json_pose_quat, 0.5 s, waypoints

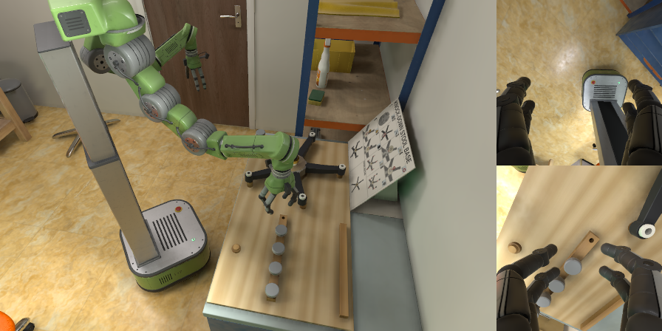R 366 -631 136, -1 1 -100, 100 -2 -1, 58, tips 19 -37 147, 18 37 146, -18 37 147, -18 -37 146. L 427 274 142, 0 0 -100, 0 -100 0, 126, tips 18 74 147, 18 -74 147, -18 -74 147, -18 74 147. Base. Camera -41 -1202 991, 33 64 -70, 88 -48 -2
{"right": {"position": [0.366, -0.631, 0.136], "rotation": [0.008, -0.716, -0.698, 0.001], "gripper": 0.058, "thumb": [0.019, -0.037, 0.147], "index": [0.018, 0.037, 0.146], "middle": [-0.018, 0.037, 0.147], "ring": [-0.018, -0.037, 0.146]}, "left": {"position": [0.427, 0.274, 0.142], "rotation": [0.000, 1.000, 0.000, -0.001], "gripper": 0.126, "thumb": [0.018, 0.074, 0.147], "index": [0.018, -0.074, 0.147], "middle": [-0.018, -0.074, 0.147], "ring": [-0.018, 0.074, 0.147]}, "base": [0.000, 0.000, 0.000]}

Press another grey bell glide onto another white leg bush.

{"right": {"position": [0.343, -0.686, 0.094], "rotation": [0.001, -0.740, -0.672, 0.004], "middle": [-0.018, 0.038, 0.147]}}
